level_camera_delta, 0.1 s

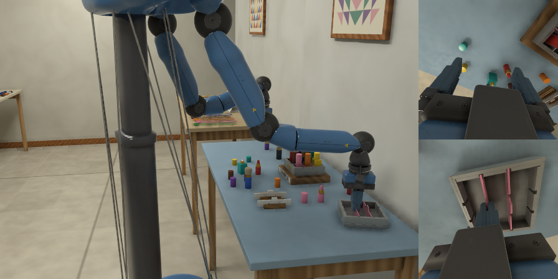R 485 581 1197, 0 100 0, 99 0 -15, 2. L 235 464 1732, 0 100 0, 46 0 -89, 94. Base. Camera 625, 0 27 96, 100 1 0

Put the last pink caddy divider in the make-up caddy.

R500503500500500500498 L500500500 B500500500
